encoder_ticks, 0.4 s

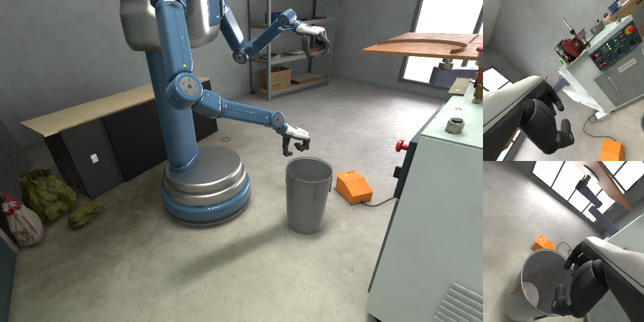R joints 14 36 -54 85 20 -24 18, 613 -166 505, 11 5 -99, 82 56 12, 26, tips 23 33 155, 24 99 156, 9 62 105, -14 57 94, -30 56 84. L joints 13 29 -21 126 19 -67 13, 696 168 929, 36 -5 -93, -86 37 -36, 11, tips 25 -43 155, 25 -90 157, 9 -62 105, -14 -57 94, -30 -56 84. Torso joints 410. Camera 634 -1420 1204, -21 83 -51, 97 22 -5
2210,2456,1428,3016,2277,1773,2252,26,23,33,155,24,99,156,9,62,105,-14,57,94,-30,56,84,2195,2378,1813,3479,2261,1287,2199,11,25,-43,155,25,-90,157,9,-62,105,-14,-57,94,-30,-56,84,410

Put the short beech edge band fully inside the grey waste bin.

2023,2497,1519,3179,1942,1768,2506,26,23,33,154,24,99,156,9,62,105,-14,57,94,-30,55,84,2196,2377,1812,3478,2259,1286,2198,11,25,-43,155,25,-89,157,9,-62,105,-14,-58,93,-30,-56,84,410
